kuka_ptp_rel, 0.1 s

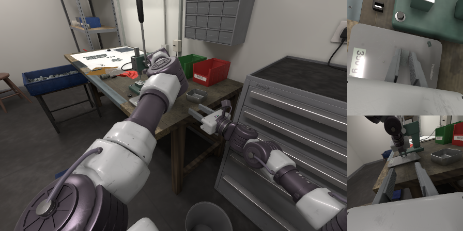R joints 74 -16 -87 55 -2 15 -108, 535 416 91, 7 100 0, 100 -7 0, 47. L joints 103 26 104 44 47 29 91, 532 750 22, 3 56 -82, 100 -5 0, 22. Torso joints 462. Camera 113 69 440, 54 61 -58, 75 -66 0

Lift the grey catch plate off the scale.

L: GRIP(11.6)
